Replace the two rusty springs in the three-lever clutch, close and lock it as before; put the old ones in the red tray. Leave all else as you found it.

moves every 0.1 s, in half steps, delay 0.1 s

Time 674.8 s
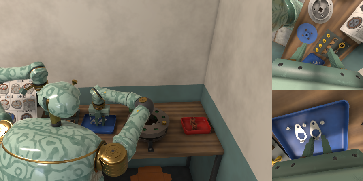C533 R453746531500600498600500494024e512681491 L390699507500600500459500591067e321662512

hold
hold
hold
R499498498
R499494498
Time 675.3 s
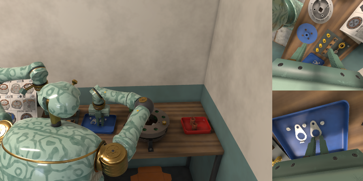C533 R453746532500600498600500494013e512681492 L390699507500600500459500591067e321662512

R499486498
R499476498
R500466500
R500460500
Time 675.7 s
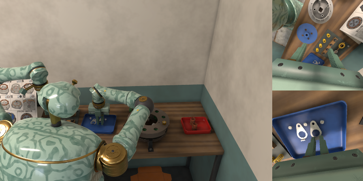C533 R453743531500600498600500494013e512680491 L390699507500600500459500591067e321662512

R500460500
R499472498
R499486498
hold
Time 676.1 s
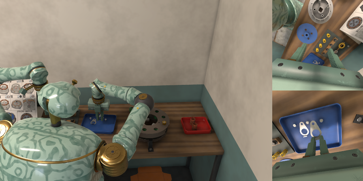C533 R453736532500600499600500494013e512675491 L390699507500600500459500591067e321662512

hold
R502454499500516500500
R504408499500532500500
R510386492502542499500
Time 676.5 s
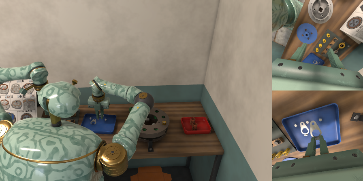C533 R454727532499600499598500483013e511670489 L390699507500600500459500591067e321662512

R524400482500546500500
R554436466500544500500
R580472449498542501500
R596494439498542501500
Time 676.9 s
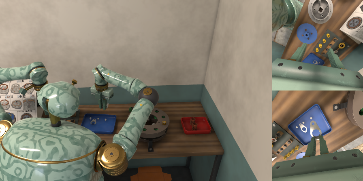C533 R461713527499600499590501456013e516663484 L390699507500600500459500591067e321662512

R599500436497540499500
R598500434499540498500
R597500437499540498500
R597502437497540499500
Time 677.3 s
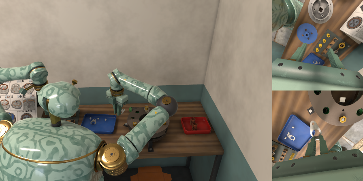C533 R481712514499600500573501431013e535664470 L390699507500600500459500591067e321663512

R592508440497538499500
R560526459498528501500
R527540481496514501500
R506532494
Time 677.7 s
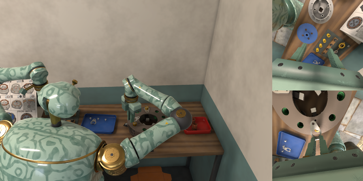C533 R497716504498600499555500416013e547668455 L391699506500600500459500591067e321663512

hold
R499500498
hold
hold
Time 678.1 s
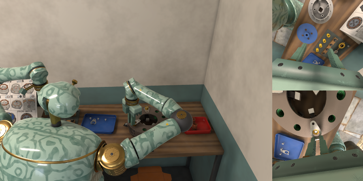C533 R497718504498600498554499416013e548670454 L390699507500600500459500591067e321662512

R500502500
R500504500501500497500
R500508500
R500510500
hold
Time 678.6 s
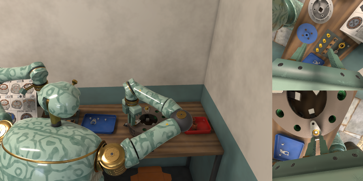C533 R497720504499600498554499416013e548671455 L390699507500600500459500591067e321662512

hold
hold
R499502498
R499508498
R500510500
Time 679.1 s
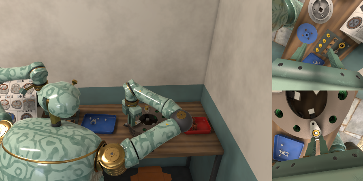C533 R497721504500600498554499416013e548671455 L390699507500600500459500591067e321662512

R500508500
R499508498
R499506498
hold
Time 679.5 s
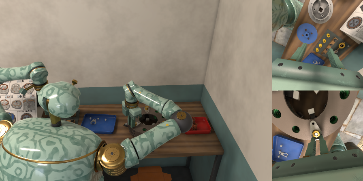C533 R497723504500600498554499416013e549672455 L390699507500600500459500591067e321662512

R500500500
hold
hold
R499500498500500500511
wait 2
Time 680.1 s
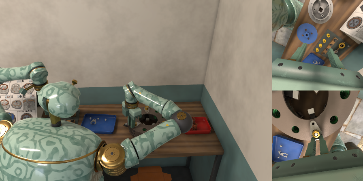C533 R497723504500600498554499416021e549673455 L390699507500600500459500591067e321662512

hold
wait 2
R498480501
R494450502
R471442514500488500500
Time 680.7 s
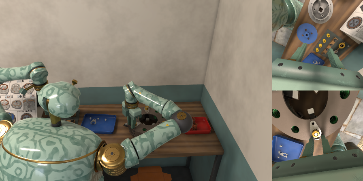C533 R497722504499600498554499416024e549672455 L391699507500600500459500591067e321662512

R433462532500468500500
R405488550500454500500
R396502555500450500500
R395506553502450499500
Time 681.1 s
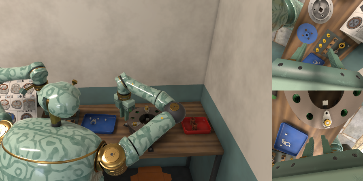C533 R485714511500600498569499428024e540666465 L390699507500600500459500591067e321662512

R395506551503450501500
R393506554503450501500
R394506556503450501500
R397514553503450501500
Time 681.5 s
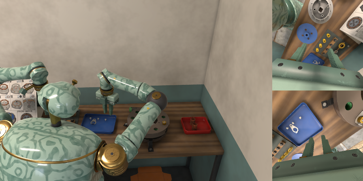C533 R464715522500600498590499457024e522664481 L391699507500600500459500591067e321662512

R404528548503448501500
R426550537501460502500
R455572523501480502500
R480586511
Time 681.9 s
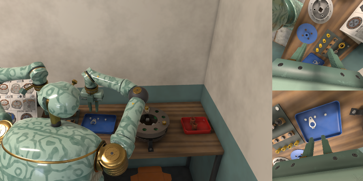C533 R443723532500600498600500491024e502669492 L390699507500600500459500591067e321662512

R495592504
R499572498
R499536498502500499500
hold
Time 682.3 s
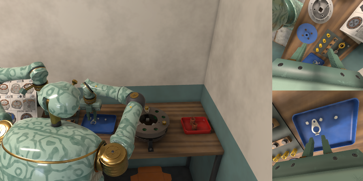C533 R442738533500600498600500492024e502677494 L390699507500600500459500591067e321662512

hold
hold
R502514499
R502528499
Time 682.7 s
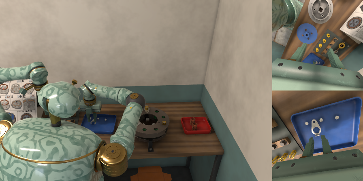C533 R442740533500600499600500492024e502677494 L390699507500600500459500591067e321662512

R502532499500498500500
R500524500
R499512498
R499504498
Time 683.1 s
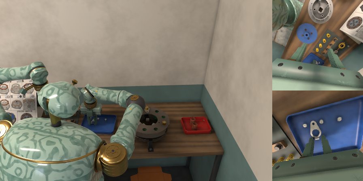C533 R442746533500600499600500493024e502681495 L390699507500600500459500591067e321662512

hold
R500498500500500500476
hold
hold
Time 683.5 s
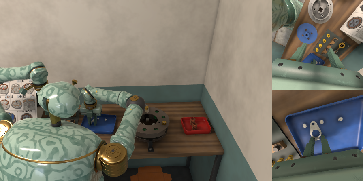C533 R442746533500600499600500493013e502681495 L390699507500600500459500591067e321662512

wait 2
R499492498
R499484498
R500474500
R500464500
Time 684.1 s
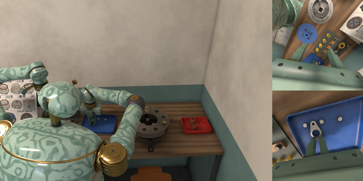C533 R442745533500600499600500493013e502680495 L390699507500600500459500591067e321662512

R499460498
R499462498
R499476498
hold
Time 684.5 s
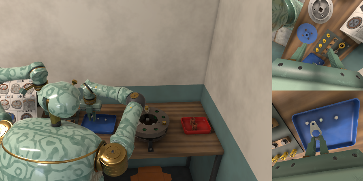C533 R442736533500600499600500493013e502675494 L390699507500600500459500591067e321662512

hold
R502498499
R502490499500498500500
R500446500500486500500
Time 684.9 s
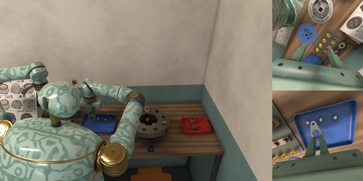C533 R442735533500600499600500493013e502675494 L390699507500600500459500591067e321662512

R504400499500474500500
R524386490500464500500
R553404483500462500500
R589444477500462500500
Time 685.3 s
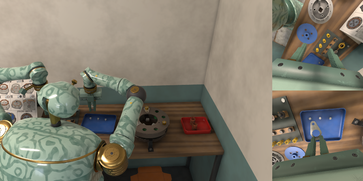C533 R445717532500600499599500513013e503665491 L390699507500600500459500591067e321662512

R615480471500464500500
R628498467497466499500
R629500464497466499500
R629500464499464498500
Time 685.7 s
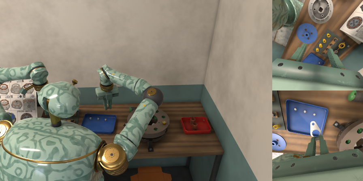C533 R469713526500600499592501538013e520660480 L391699507500600500459500591067e321663512

R630500466499464498500
R630500466497466499500
R630500466499466498500
R630500466499466498500
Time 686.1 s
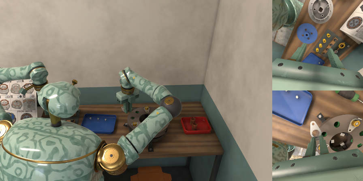C533 R496713520499600499580501560013e538661465 L390699507500600500459500591067e321663512

R630500466499466498500
R630500466499466498500
R632500465499466498500
R632500465499466498500
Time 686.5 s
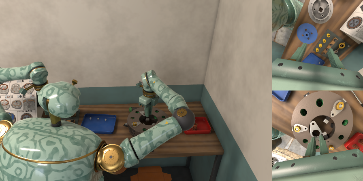C533 R522713513499600500562501578013e549663448 L390699507500600500459500591067e321663512

R624504468499468498500
R587524478499480496500
R548542486499492496500
R519534494499498496500
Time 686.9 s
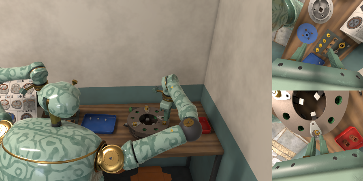C533 R543716507500600499546501589013e553667437 L391699506500600500459500591067e321662512

R506512498
hold
hold
R498502501500498500500
R498502501500496500500
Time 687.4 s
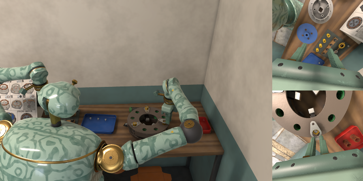C533 R545719507501600499546500589013e554669436 L390699507500600500459500591067e321662512

R498502501501494502500
R499504503
R498506501503498501500
R498508501
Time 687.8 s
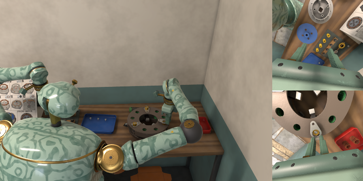C533 R545720507500600499543501590013e554669436 L390699507500600500459500591067e321662512

R499506498
hold
hold
hold
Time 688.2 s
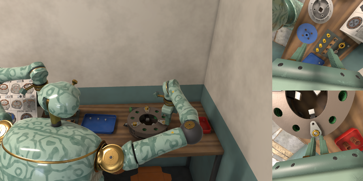C533 R545721508500600500543500590013e555670436 L390699507500600500459500591067e321662512

R500502500
R500506500
R499510498
R499510498
R499508498
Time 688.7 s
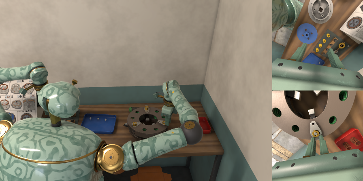C533 R545722508500600500543500590013e555670436 L390699507500600500459500591067e321662512

R500506500
hold
hold
hold
R499502498500500500511
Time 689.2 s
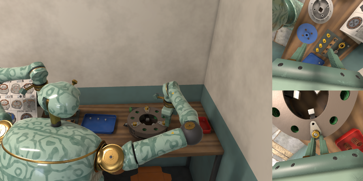C533 R545724508500600500543500590013e555671436 L390699507500600500459500591067e321662512

hold
R500500500
hold
hold
R499500498
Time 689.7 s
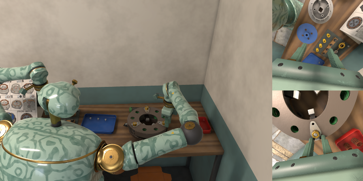C533 R545724508500600500543500590024e555671436 L390699507500600500459500591067e321662512

R496480499
R489446504500502500500
R461436515500514500500
R420462532500532500500
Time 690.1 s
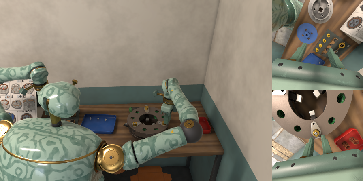C533 R543717508500600500544500590024e554669437 L391699507500600500459500591067e321662512

R391490546498546501500
R380502550498550501500
R380504550501550502497
R380504550503548501500e457492579
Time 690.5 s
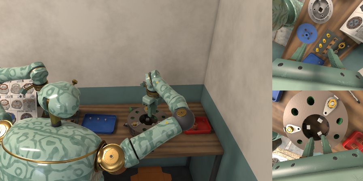C533 R521714518500600499570501571024e549665449 L390699507500600500459500591067e321662512

R380504550501548502500e446488581
R378502550501550502500e440492581
R378504550501550502500e434502582
R380502550503550501500
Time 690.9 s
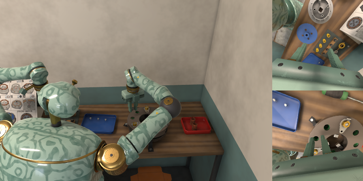C533 R496715528500600499591501542021e538663466 L390699507500600500459500591067e321663512

R380504550503548501500
R380502550501548502500
R389518547501546502500
R406544539503538501500
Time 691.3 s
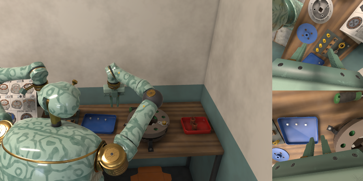C533 R471716538499600499600501509021e520663482 L390699507500600500459500591067e321662512

R435572527503526501500
R471592514
R493594504
R500582500
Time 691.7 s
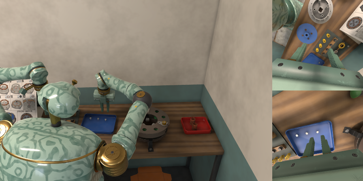C533 R460734543499600499600501493021e510675491 L390699507500600500459500591067e321663512

R502556499
R501526497
hold
hold
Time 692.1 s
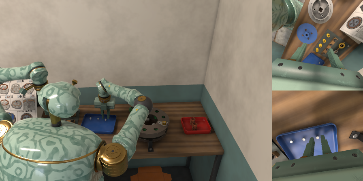C533 R460742543499600499600501493021e511679492 L390699507500600500459500591067e321663512

hold
R500506500
R499514498
R499518498
R499518498
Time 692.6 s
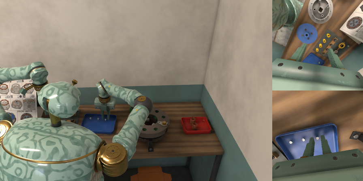C533 R460743543499600500600501493021e511680492 L390699507500600500459500591067e321663512

R500512500500502500500
hold
hold
hold
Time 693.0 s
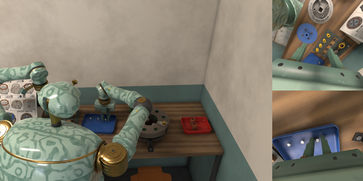C533 R460746543499600499600501492021e511682492 L390699507500600500459500591067e321663512

R499498498
hold
R499498498
hold
R499498498
hold
hold
R499498498500500500488
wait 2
